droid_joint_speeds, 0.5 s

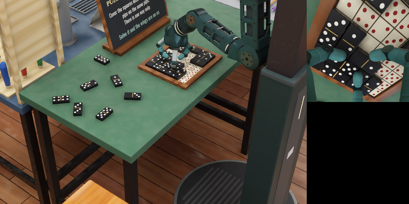R joints 9 -18 120 12 -57 162, 363 -21 22, 11 0 -99, -99 -11 -10, 45, tips 0 -31 136, 26 15 136, -27 16 136. Torso joints 726. Base. Camera -582 1295 1168, 48 -60 -64, -79 -62 0

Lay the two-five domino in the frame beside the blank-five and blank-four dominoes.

[-0.15, 0.10, 0.13, 0.02, -0.25, -0.04, 0.69, 0.000, 0.000, 0.000, 0.000, 0.000, 0.000, 0.000, 0.000, 0.000, 0.000, 0.000, 0.000, 0.000]
